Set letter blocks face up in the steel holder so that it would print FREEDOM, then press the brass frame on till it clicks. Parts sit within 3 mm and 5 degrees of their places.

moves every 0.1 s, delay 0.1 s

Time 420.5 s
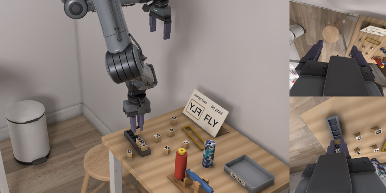C531 R497731573500600500591500542019e490624503 L521671669500600500555500416094e433633656

R501515498
R500514499
R500510500
R501505500500500500500
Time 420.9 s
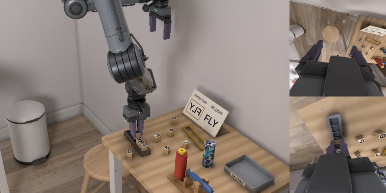C531 R497737572500600500589500546019e490625505 L521670669500600500555500416094e433633656

hold
hold
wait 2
R500501500
R500503500
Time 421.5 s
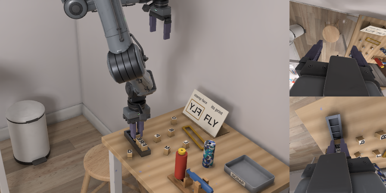C531 R497738572500600500589500546019e490625505 L521670669500600500555500416094e433633656

R500504500
R500505500
R500505500
R500505500
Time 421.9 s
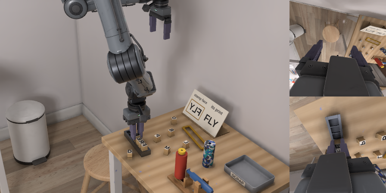C531 R497739572500600500589500546019e490626506 L521670669500600500555500416094e433633656

R500504500
hold
hold
R500501500500500500512
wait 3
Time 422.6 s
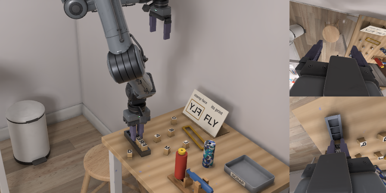C531 R497741572500600500589500546019e490626506 L521671669500600500555500416094e433633656

hold
hold
R499497500
R500493500
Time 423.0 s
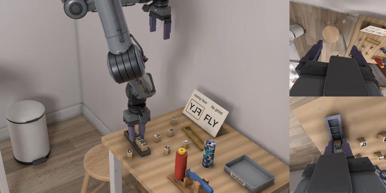C531 R497741572500600500589500546031e490626507 L521671669500600500555500416094e433633656

R500487499500501500500
R500482499500503500500
R499484495500512500500
R498492491500526500500
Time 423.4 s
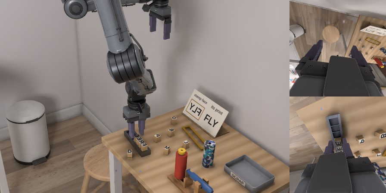C531 R497735572500600500590500544031e490625504 L521670669500600500555500416094e433633656

R496499486500539500500
R495500483500548500500
R495500481500553500500
R496500480500554500500e464497489
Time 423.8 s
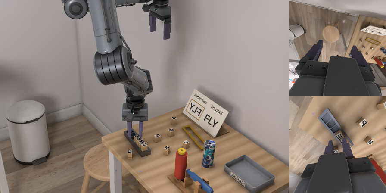C531 R495733566500600500600500490031e480624498 L521670669500600500555500416094e433633656

R496500481500554500500
R496500481500554500500
R495501482500552500500
R496501483500549499500
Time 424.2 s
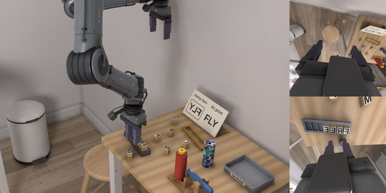C531 R493733558499600500559501419031e462623495 L521670669500600500555500416094e433633656

R497503486500539499500
R498507491500523500500
R500508497500511500500
R500507500
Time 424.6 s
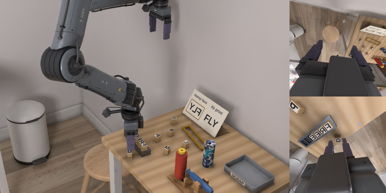C531 R492735551500600501505501400031e447623498 L521671669500600500555500416094e433633656

R500505500
R500503500
hold
R500500500
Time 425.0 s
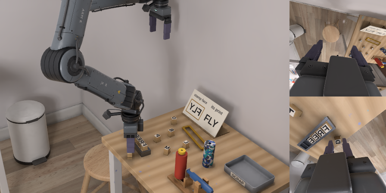C531 R492737551500600500502500400031e447624500 L521670669500600500555500416094e433633656

hold
R500501500
R500505500
R500509500
R500513501
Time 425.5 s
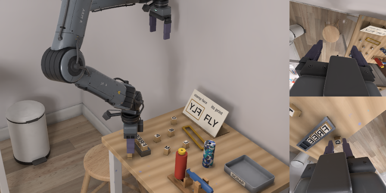C531 R492738551500600500502500400031e448624500 L521671669500600500555500416094e433633656

R500514500499501500500
R500510500
R500505500500500500500
hold
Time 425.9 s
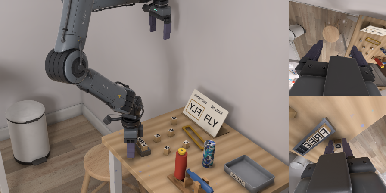C531 R492744551500600500501500400031e449626503 L521670669500600500555500416094e433633656

hold
R500500500
hold
R500500500500500500483
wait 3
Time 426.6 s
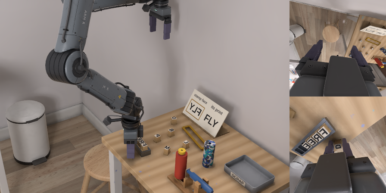C531 R492744551500600500502500400024e449626503 L521670669500600500555500416094e433633656

hold
hold
R500497500500500500493
R500492500
R500484500
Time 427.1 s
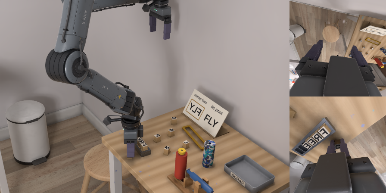C531 R492744551500600500502500400019e449626502 L521670669500600500555500416094e433633656

R500475500500499500504
R501474503500492500500e501491486
R501480508500481500500
R501488514500469500500
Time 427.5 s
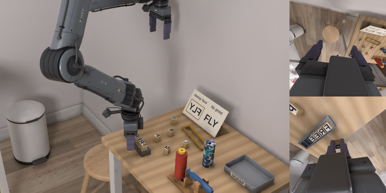C531 R492734552500600500507500400019e448623498 L521671669500600500555500416094e433633656

R501495519500459500500
R502499521500455500500
R502500521500454501500
R501501521500453501500
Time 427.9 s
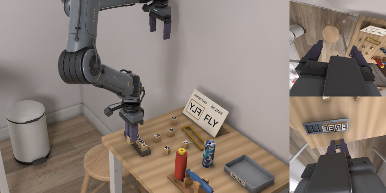C531 R492731560501600500560499420019e462622495 L521670669500600500555500416094e433633656

R502500521500453500500
R502500521500453500500
R502500521500453501500
R501500520500456501500
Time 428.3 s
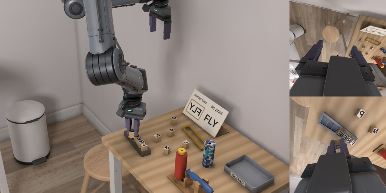C531 R493731569501600500598499481019e478624498 L521670669500600500555500416094e433633656

R501500519500460500500
R501501514500469500500
R501501508500482500500
R500505502500492500500
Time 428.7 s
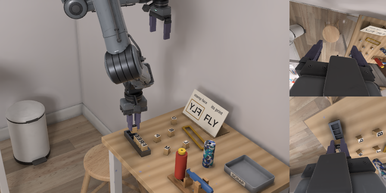C531 R494731577500600500592500539019e489626505 L521670669500600500555500416094e433633656

R501513499
R501515499
R500512500
R500507500
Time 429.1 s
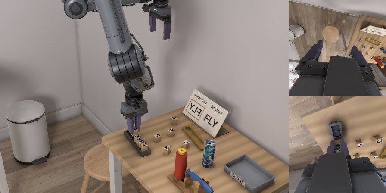C531 R494736577500600500589500546019e491627507 L521670669500600500555500416094e433633656

hold
hold
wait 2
R500501500
R500503500
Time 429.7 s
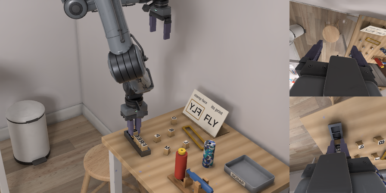C531 R494738577500600500589500546019e491627508 L521670669500600500555500416094e433633656

R500504500
R500505500
R500505500
R500505500
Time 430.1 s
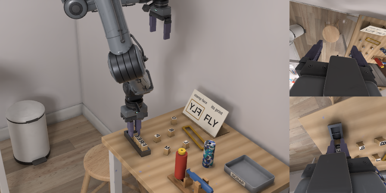C531 R494740577500600500589500546019e490627509 L521670669500600500555500416094e433633656

R500504500
hold
hold
R500501500500500500512
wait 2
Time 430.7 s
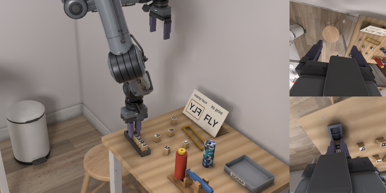C531 R494741577500600500589500546019e490628510 L521671669500600500555500416094e433633656

hold
hold
hold
R499497500
R500492500
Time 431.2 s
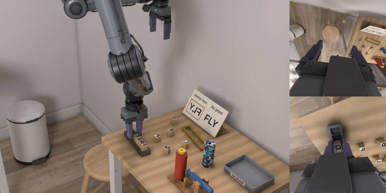C531 R495741577500600500589500546031e490628510 L521670669500600500555500416094e433633656

R501487500
R503483501
R512485509500502500500
R524492520500505500500
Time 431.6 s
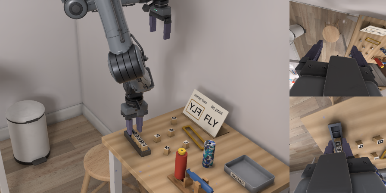C531 R495735577500600500589500546031e491627507 L521670669500600500555500416094e433633656

R536498530500507500500
R544500535500509500500
R548500538500510500500
R548500539500510500500
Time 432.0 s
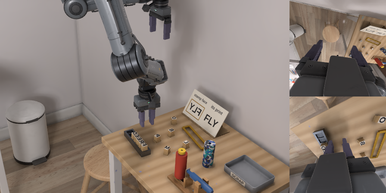C531 R510734589500600500593500536031e493631518 L521671669500600500555500416094e433633656

R546499538500509500500
R544499536500508500500
R535502528500507500500
R521507517500504500500
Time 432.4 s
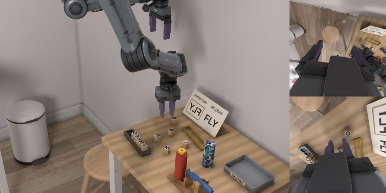C531 R530733605500600500597500523031e500633539 L521670669500600500555500416094e433633656

R508509507500502500500
R503508502
R501505500
R500502499
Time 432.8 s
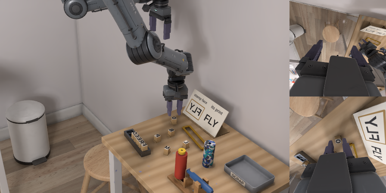C531 R536737610499600500598501518031e503632548 L521670669500600500555500416094e433633656

hold
hold
hold
R500504500500501500500
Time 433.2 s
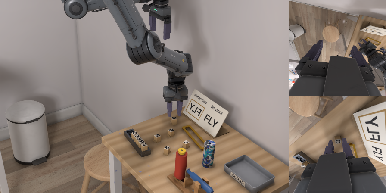C531 R536737610500600500598500519031e503632548 L521670669500600500555500416094e433633656

R500508500500502500500
R500512500500503500500
R500514501500503500500
R500511501
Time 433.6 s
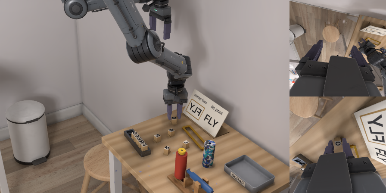C531 R536741609500600500599500515031e503632550 L521670669500600500555500416094e433633656

R500507500
hold
R500501500
hold
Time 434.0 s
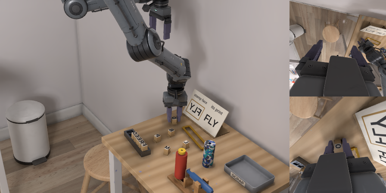C531 R536744609500600500599500514031e503632552 L521670669500600500555500416094e433633656

hold
R500500500500500500483
hold
hold
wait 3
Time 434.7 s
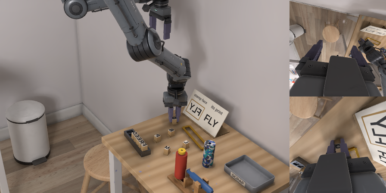C531 R536744610500600500599500514020e503632553 L521670669500600500555500416094e433633656

R500499500500500500493
R499495500
R499488500
R499479499500500500504
R497473497
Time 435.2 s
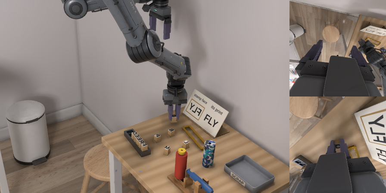C531 R536739610500600500599500515019e502632548 L521670669500600500555500416094e433633656

R485477489500497500500
R470484481500493500500
R456493472500491500500
R448499466500489500500
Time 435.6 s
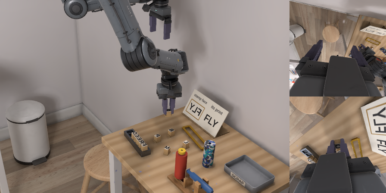C531 R527731604501600500598499521019e499633538 L521670669500600500555500416094e433633656

R444501464500488501500
R444501465500488501500
R449501468500489500500
R456500472500490500500
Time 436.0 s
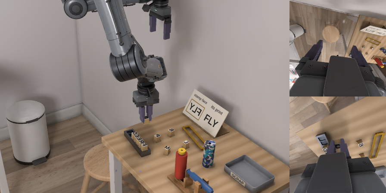C531 R503731589500600500592500538019e491631518 L521670669500600500555500416094e433633656

R471501481500494500500
R486503491500497500500
R496509496
R501515498
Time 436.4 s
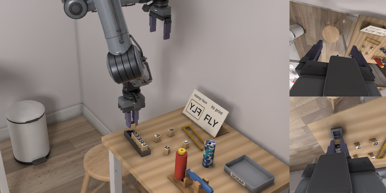C531 R492732582500600500589500546019e490628509 L521670669500600500555500416094e433633656

R501514499
R500510500
hold
hold
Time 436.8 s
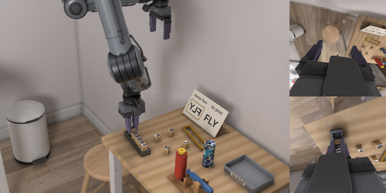C531 R492738581500600500589500546019e490629511 L521670669500600500555500416094e433633656

R501500500
hold
R500500500
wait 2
R500501500
R500502500
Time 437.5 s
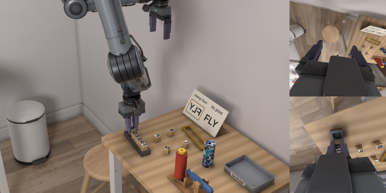C531 R492738581500600500589500546019e490629511 L521670669500600500555500416094e433633656

R500503500
R500504500
R500505500
R500505500
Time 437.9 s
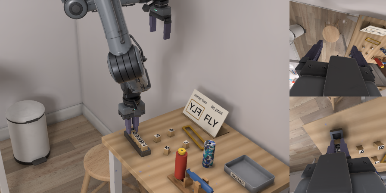C531 R492739581500600500589500546019e490629511 L521670669500600500555500416094e433633656

R500505500
hold
hold
R500501500500500500512
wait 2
